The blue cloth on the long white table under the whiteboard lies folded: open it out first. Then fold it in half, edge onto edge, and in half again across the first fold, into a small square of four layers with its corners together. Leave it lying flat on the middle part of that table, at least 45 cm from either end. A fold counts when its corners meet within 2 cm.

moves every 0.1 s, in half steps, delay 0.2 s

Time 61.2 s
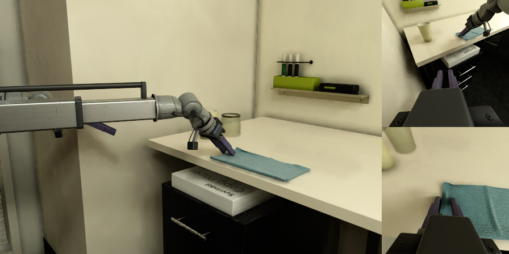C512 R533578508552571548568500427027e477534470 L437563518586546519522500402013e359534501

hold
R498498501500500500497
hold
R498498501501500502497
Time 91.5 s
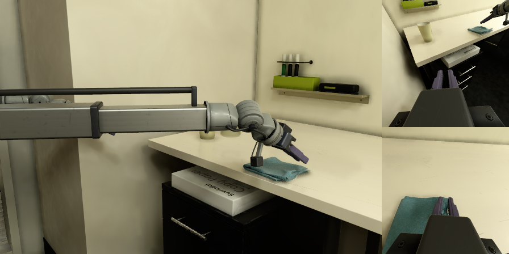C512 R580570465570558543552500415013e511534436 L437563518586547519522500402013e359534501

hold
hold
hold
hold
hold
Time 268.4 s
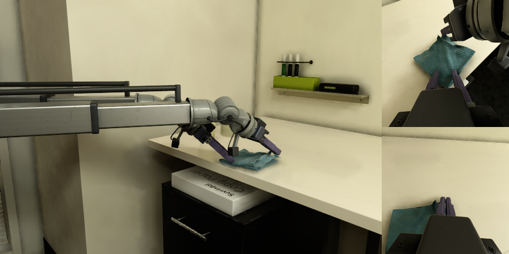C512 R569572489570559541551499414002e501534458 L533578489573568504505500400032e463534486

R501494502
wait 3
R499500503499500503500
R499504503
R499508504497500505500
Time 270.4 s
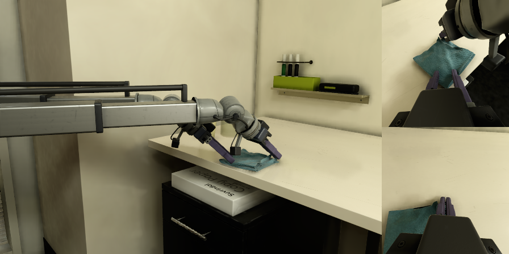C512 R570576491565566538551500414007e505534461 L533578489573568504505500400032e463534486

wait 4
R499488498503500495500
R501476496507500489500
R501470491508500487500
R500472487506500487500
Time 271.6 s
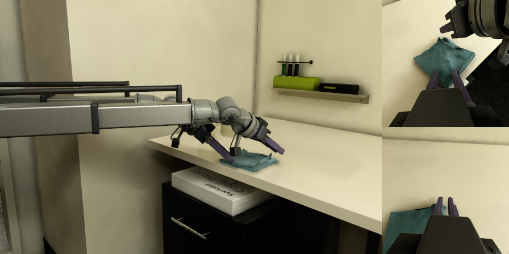C512 R570571488571557542551500414013e501534457 L533578489573568504505500400032e463534486

hold
hold
R499502498499494503500
R499510496496488506500
R499516498494488508500
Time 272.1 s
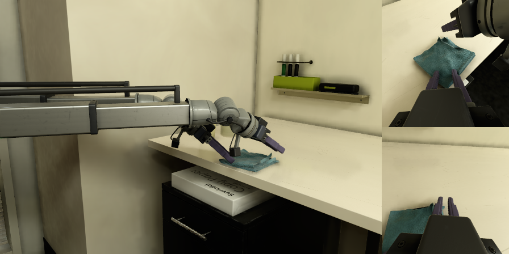C512 R570570487571556543552500414013e501534455 L533578489573568503505500400032e463534486

R496520501493490511500
R495518504493494511500
R495514504494498508500
R496512506494500508500
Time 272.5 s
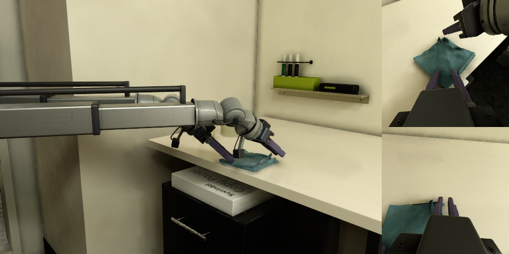C512 R570573487565561546558500418013e504534453 L533578489573568504505500400032e463534486

R495510504494500506500
R496508501496500506500
R498506501497500505500
hold
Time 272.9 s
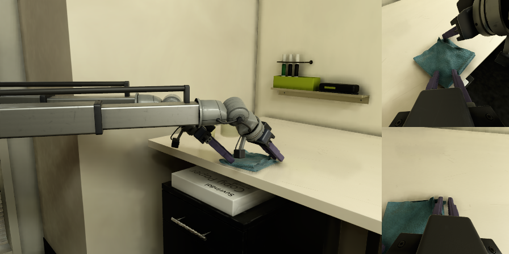C512 R569577487560567543559500419013e507534456 L533578489573568504505500400032e463534486

hold
R498490501503500495500
R498480501505500490500
R497472497508500487500
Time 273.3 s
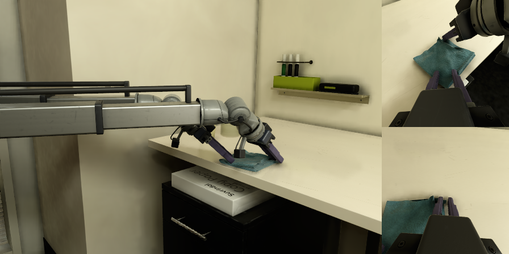C512 R569577487559568543559500419013e507534456 L533578489573568504505500400032e463534486

R496468495510500486500
R498468492510500486500
R495472491509500489500
R496482493
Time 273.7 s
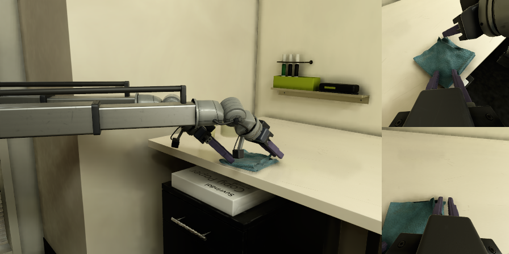C512 R569572487565560547559500419013e503534452 L533578489573568504505500400032e463534486

R497490499501500497500
hold
hold
R487494513500496500500
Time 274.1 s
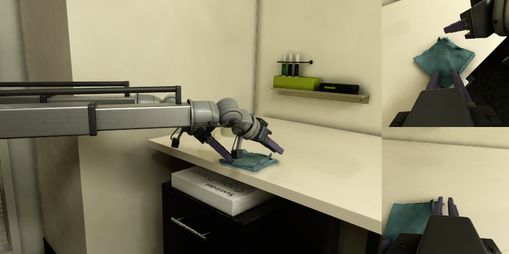C512 R568570486567556548559500419013e501534451 L533578489573568504505500400032e463534486

R473492526501488497500
R461492536501482497500
R455496538500476500500
R455506538497472503500
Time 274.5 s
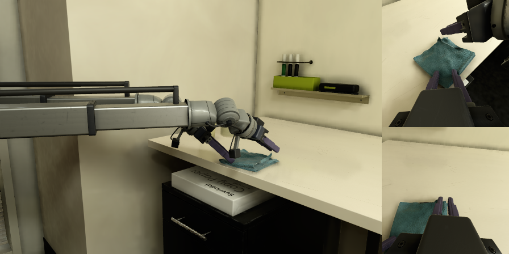C512 R564569490564555554564500423013e499534452 L533578489573568504505500400032e463534486

R460514532494472506500
R475524521489482510500
R490530507485492513500
R501524497489498510500
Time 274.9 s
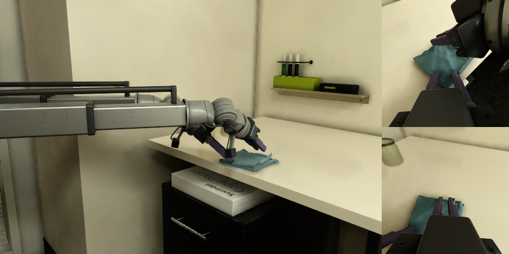C512 R556572496551560561577499436013e499534453 L533578489573568504505500400032e463534486

R508516491492500507500
R513506487495500504500
R517500486
R518498484
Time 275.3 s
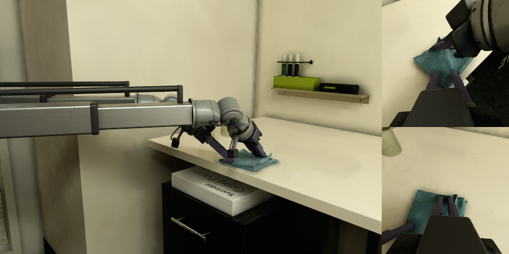C512 R557577495547567558577500437013e503534454 L533578489573568504505500400032e463534486

R517498486
R515498487
R511496490
R510496491
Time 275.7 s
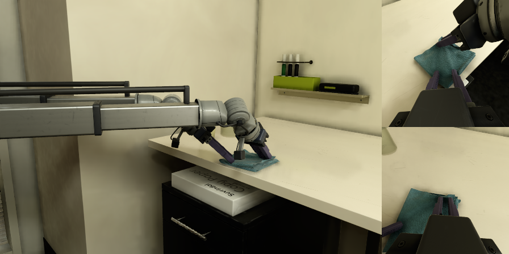C512 R561577492547567557578500437013e507534452 L533578489573568504505500400032e463534486

R508498491
hold
hold
hold
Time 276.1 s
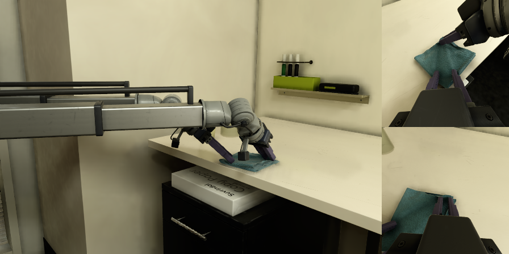C512 R563577490547567557578500437013e509534450 L533578489573568503505500400032e463534486

R499500503498500501500
R499502503497500503500
R498502501
R498498501500500500500
R498490501503500497500
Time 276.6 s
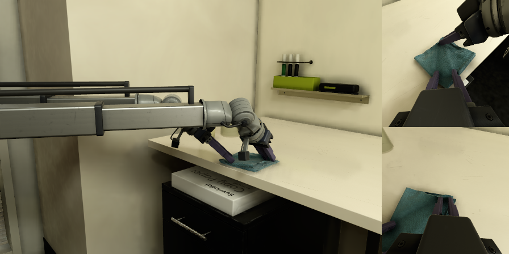C512 R563578490546568557578500437013e509534451 L533578489573568504505500400032e463534486

R499482503508500493500
R502476508510500493500
R504478513508500493500
R506490513503500497500
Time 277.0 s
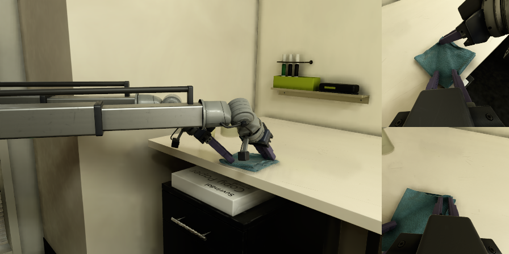C512 R563576490548566558578500437013e508534450 L533578489573568504505500400032e462534486

R504504511497500503500
R502510508493500504500
R501512502493500504500
R499510498494500506500
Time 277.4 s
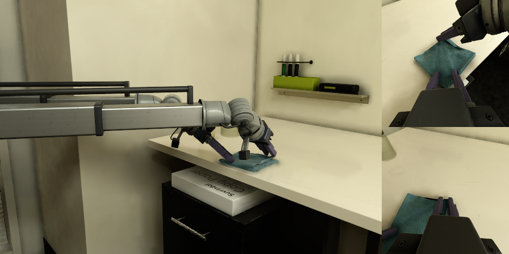C512 R564575493549564560578500437013e509534451 L533578489573568503505500400032e462534486

R500508500496500506500
R500504500497500503500
hold
hold
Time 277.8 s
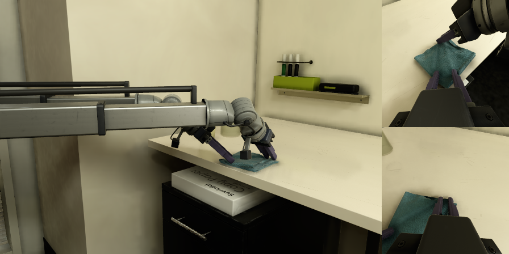C512 R565577493546568557578500437013e511534453 L533578489573568504505500400032e462534486

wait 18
R498488501504500494500
R496476499510500491500
R482470491513494489500
R469470481511486490500
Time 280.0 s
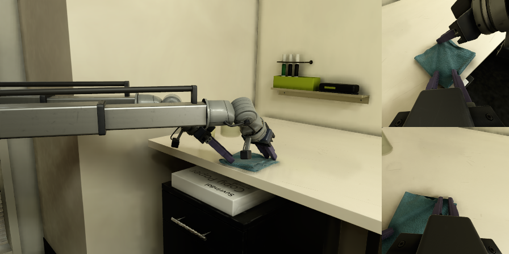C512 R565577493547567558578500437013e511534452 L533578489573568503505500400032e463534486

R456478474508482493500
R450492476504484499500
R458506480495490504500
R468518485489494506500
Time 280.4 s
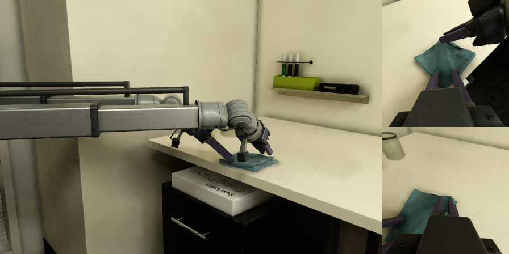C512 R559572490546559566582500443013e505534445 L533578489573568504505500400032e462534486

R484522490487496506500
R501518491489498506500
R511510490493500504500
R515502489
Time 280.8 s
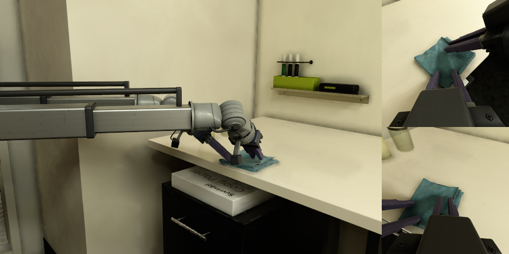C512 R553576486540565565586499448013e503534442 L533578489573568503505500400032e462534486

R515498487
R513498489
R506500494498500501500
R503504497497500503500
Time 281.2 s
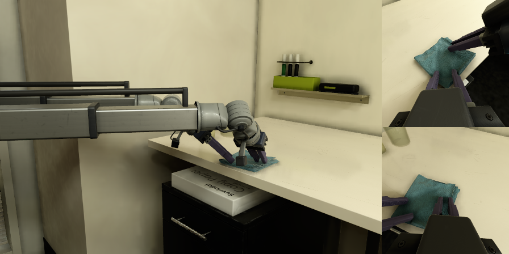C512 R556577483539567563585500448013e507534440 L533578489573568504505500400032e462534486

hold
hold
R500492500503500497500
R500484500506500494500
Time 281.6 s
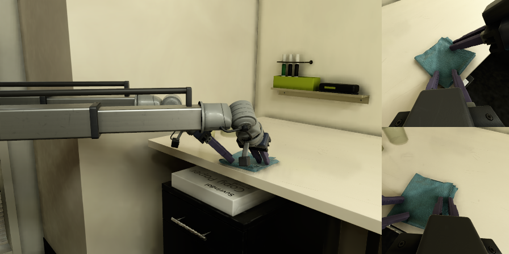C512 R557578483538568562585500448013e508534441 L533577489573568503505500400032e463534487

R499474498512502492500
R499468496514506491500
R498470492512510492500
R498474492510512493500
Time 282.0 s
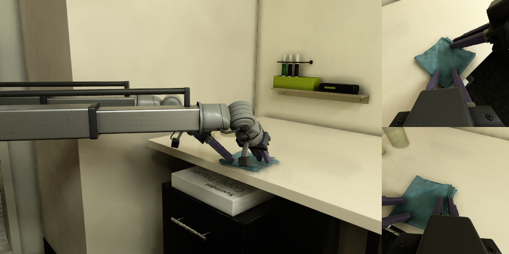C512 R557575482540564565585500448013e507534439 L533578489573568504505500400032e462534486

R498480492509510495500
R498484492507508496500
R499488496503506497500
hold
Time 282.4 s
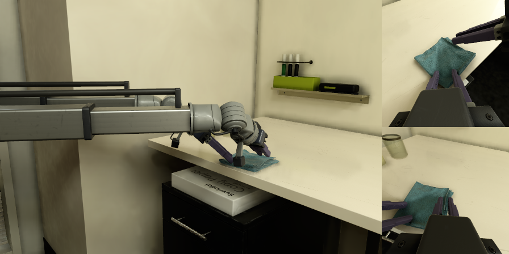C512 R557570481548557567581500442013e501534436 L533578489573568503505500400032e462534486

hold
hold
R512498517500502500509
R524500534498506501500
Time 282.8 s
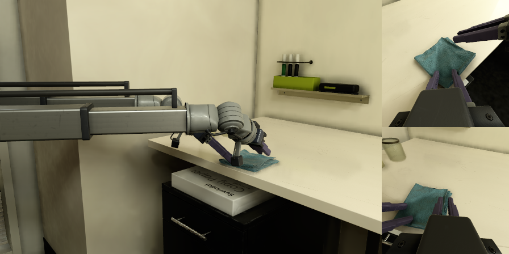C512 R557569480551555566580500439013e500534436 L533578489573568503505500400032e462534486

R534504546496508501500
R536506547495510504500
R533512544494512506500
R526518534492510509500
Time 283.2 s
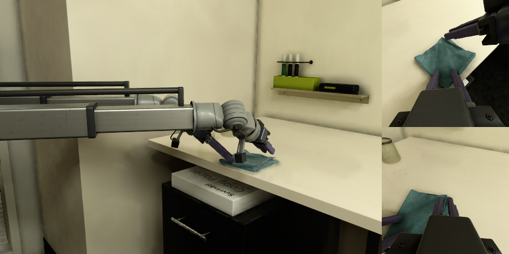C512 R562570487553557563577499436015e503534443 L533578489573568503505500400032e462534486

R515520520490506507500
R504520505490502507500
R498514501492500507500
R498510501494500506500
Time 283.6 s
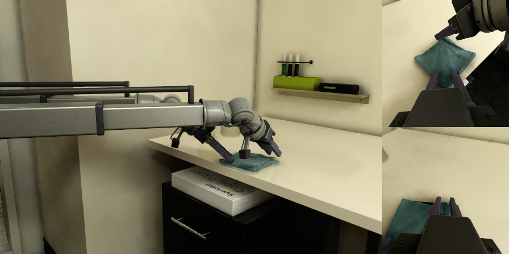C512 R567575493553564556573500432022e509534453 L533578489573568503505500400032e462534486

R498506501
hold
hold
R498496501
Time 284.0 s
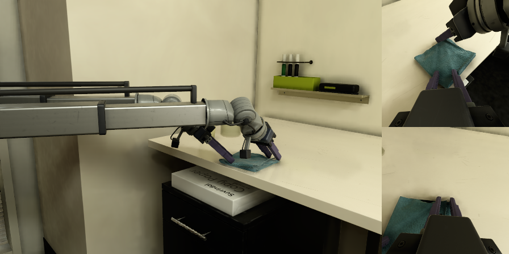C512 R567577493551567554573500432022e511534455 L533578489573568503505500400032e462534486

R498496501500500500497
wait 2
R498496501500500500496
R498496501500500500497
hold
R498496501500500500497
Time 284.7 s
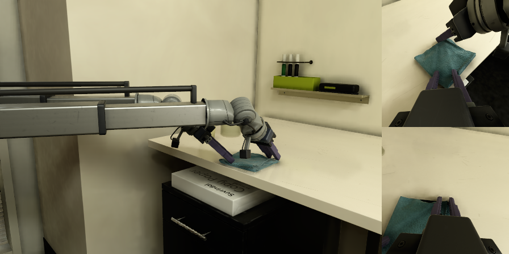C512 R567577493551568554573500432016e511534455 L533578489573568503505500400032e462534486

hold
R500496500500500500497
hold
R498496501500500500497
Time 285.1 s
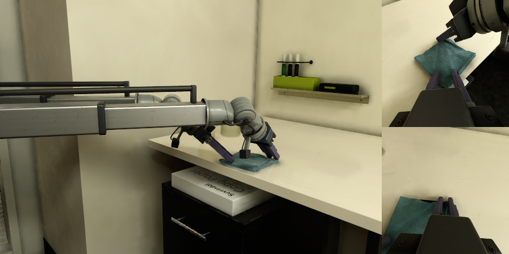C512 R567577493550567554573500432010e511534455 L533578489573568503505500400032e462534486

hold
R498496501499500498497
hold
R498498501500500500500
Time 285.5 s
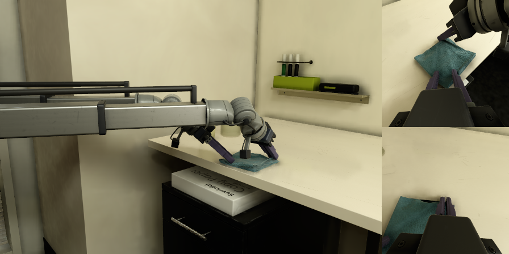C512 R567577493551567554573500431002e511534455 L533578489573568503505500400032e462534486

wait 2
R500496500500500500508
hold
R498496501
hold
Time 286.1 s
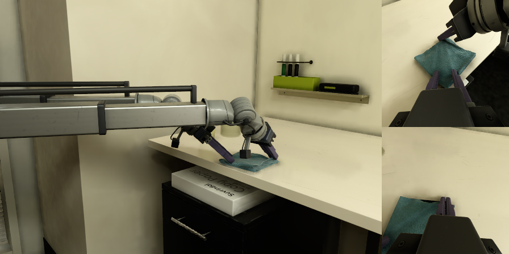C512 R567577493551568554573500432002e511534455 L533578489573568503505500400032e462534486

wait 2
R500492500501500497500
R499488498504500494500
R500488494505502496500
R503492489503504497500
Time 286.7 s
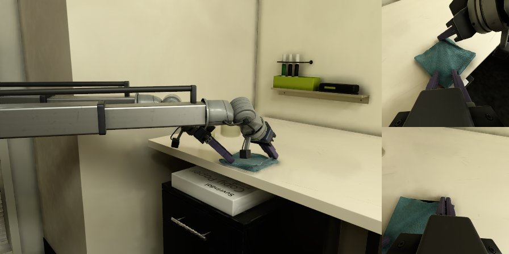C512 R567577493551567554573500432002e511534455 L533578489573568503505500400032e462534486

R502494487501506497500
R502496487500508500500
R503496489500508500500
R501496491500506500500
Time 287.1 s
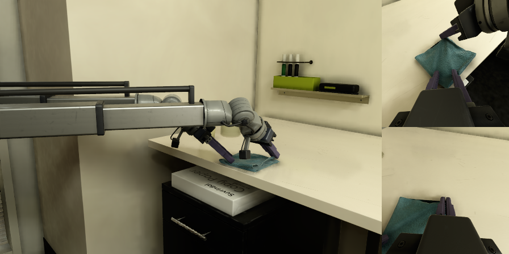C512 R568575490554565553570500429002e509534452 L533578489573568503505500400032e462534486

R501496496
hold
hold
hold
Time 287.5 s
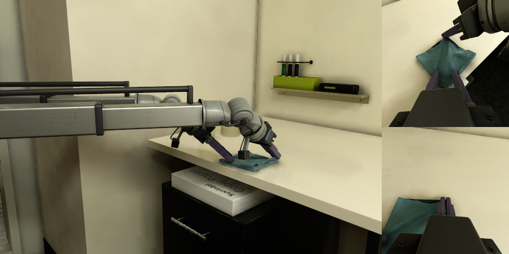C512 R568575489556565552568500427002e509534452 L533578489573568503505500400032e462534486

R498500501498500501500
R499504498497500503500
hold
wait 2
R498498501500500500511
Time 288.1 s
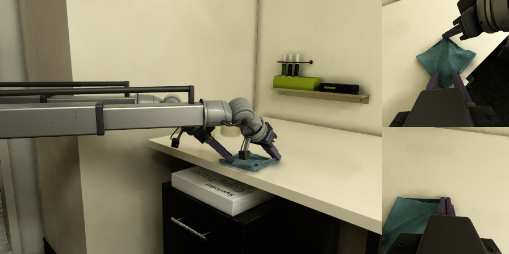C512 R568576489555566551568500427002e509534452 L533578489573568503505500400032e462534486

hold
hold
hold
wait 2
R500496500
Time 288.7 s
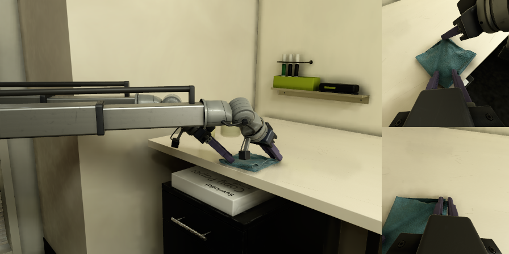C512 R568577489555567551568500427013e509534452 L533578489573568503505500400032e462534486

R502496499
R503496497
R503498495
R504498492
R506498492
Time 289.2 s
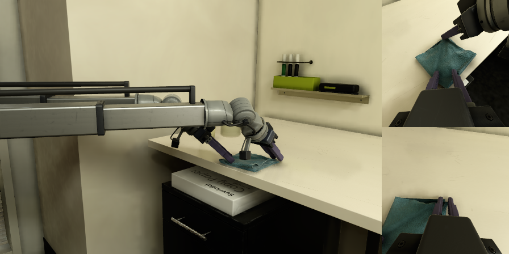C512 R569576488555566551568500427013e510534452 L533578489573568503505500400032e462534486

R508498491498500501500
R506498492
R504500494
R501502497497502503500
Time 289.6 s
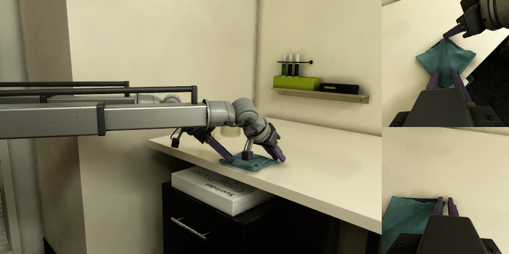C512 R570577487554567551568500427013e511534451 L533578489573568503505500400032e462534486

R500504500
hold
R498494501501498497500
R498484501506500494500
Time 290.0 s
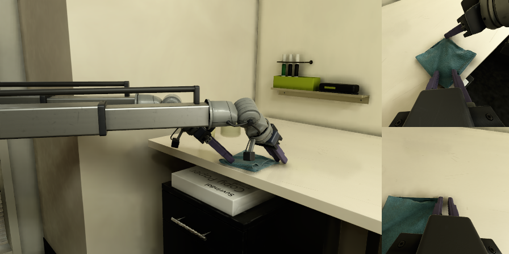C512 R571578486554568549568500426013e513534451 L533578489573568503505500400032e462534486

R492470494511500488500
R477460488514500485500
R462460479514498485500
R446468471511494488500
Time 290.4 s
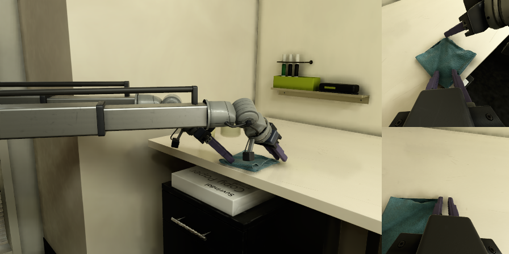C512 R571575486556564552568500426013e510534449 L533578489573568503505500400032e462534486

R443478468506490492500
R450486468504486494500
R456492474503484497500
R465494476502486499500
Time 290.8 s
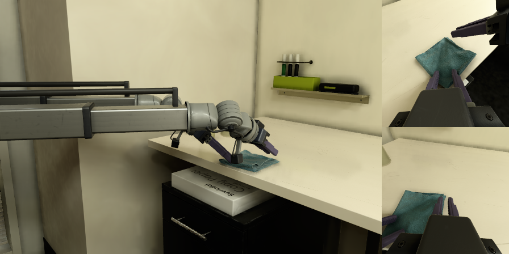C512 R560569479559554560571499430013e497534438 L533578489573568503505500400032e462534486

R474496485500490500500
hold
hold
hold
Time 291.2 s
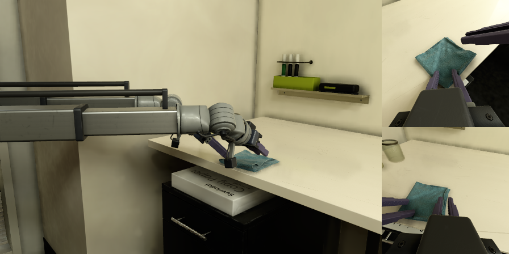C512 R553568475554553565577500436013e494534432 L533578489573568503505500400032e462534487

hold
R494496502500500500527 L498484501501500491500
R491498505 L496468501501500483500
R486498509500502500500 L482456502501500477500
R483500512498504501500 L463448503502498472500
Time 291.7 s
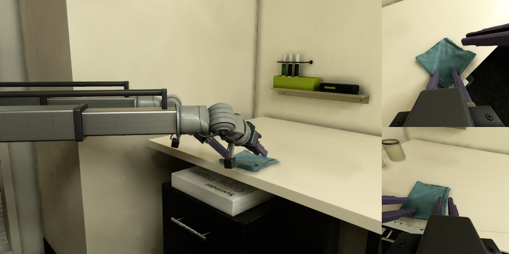C512 R553568475554553565577500437013e494535432 L533576489575565504505500400032e460535486

R483502512497504503500 L441450506502498474500
R482506510495504504500 L425456508501498479500
R483510507493502504500 L418460512500496481500
R483512507494502506500 L416464514501496483500
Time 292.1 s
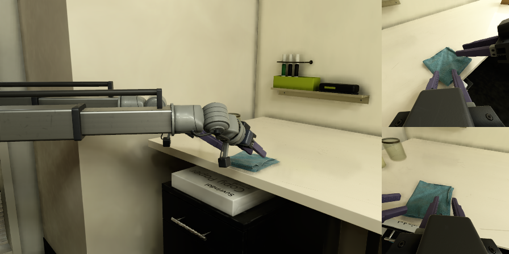C512 R550569477554555564576500435037e491534435 L526568490585553505506500400032e448534486

R486514502492500507500 L421472517502498487500
R489516499492500507500 L426480518501498491500
R491516497492500507500 L438486516500498494500
R490514495492500507500 L447490513501498496500
